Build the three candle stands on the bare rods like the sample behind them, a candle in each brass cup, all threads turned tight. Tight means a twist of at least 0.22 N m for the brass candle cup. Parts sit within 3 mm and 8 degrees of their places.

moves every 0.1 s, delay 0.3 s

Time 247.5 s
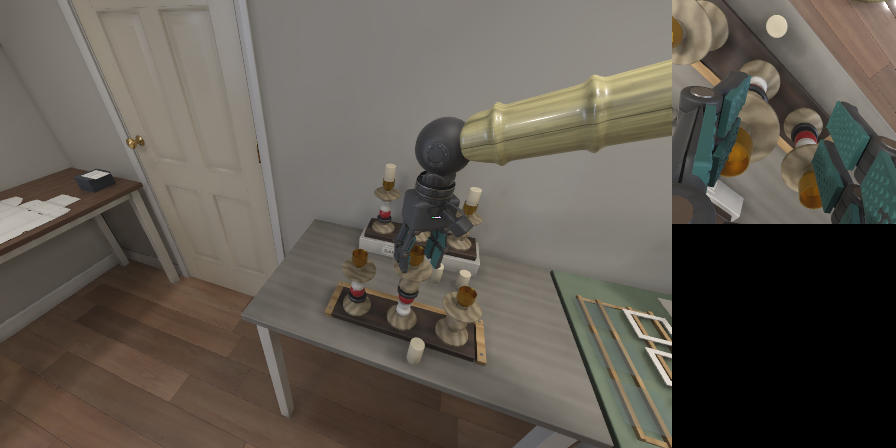C535 R546599350499600501402500482056e634494282

R505560494e496519526
R503557496e493520528
R501550497e492519528
R500538499e493515522
R500525500e494510514
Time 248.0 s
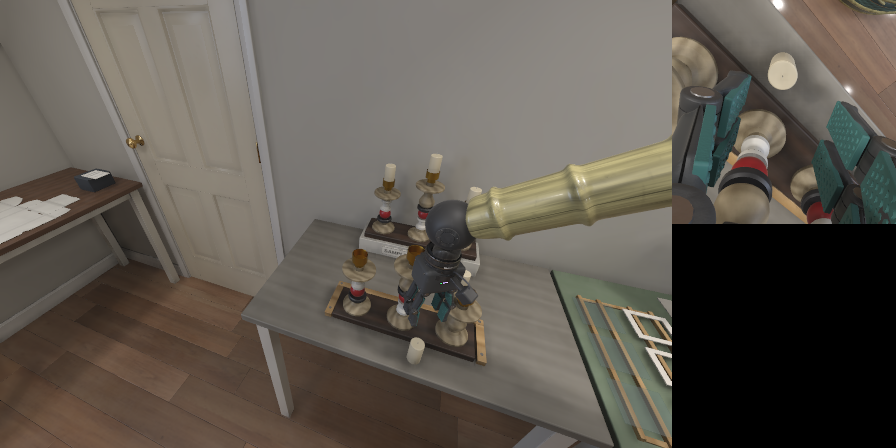C535 R551628344500600500401500483056e634502290

R500512500e497505506
Re499502502
hold
hold
R500509500
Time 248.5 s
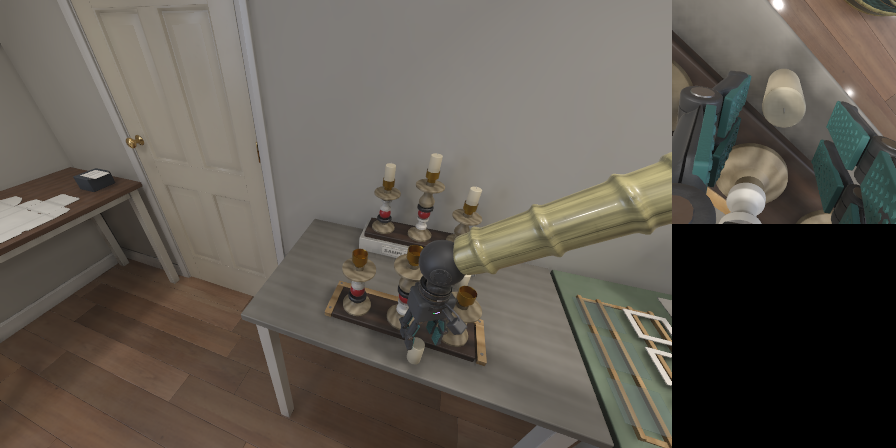C535 R552646343500600500401500483056e631509300

R500518499
R500522500e496511513
R500520500e497512512
R500515499
R500508500
